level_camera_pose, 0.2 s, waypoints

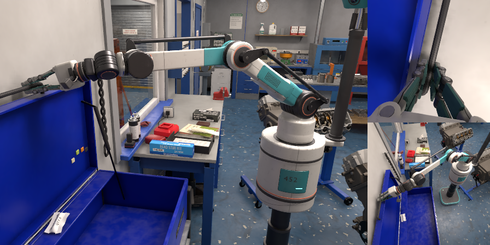R -489 199 895, -96 26 -5, -27 -96 5, 13. Camera 1775, 0 34 94, 100 -1 0
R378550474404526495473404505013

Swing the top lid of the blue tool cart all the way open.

R375549475403525496474403505000
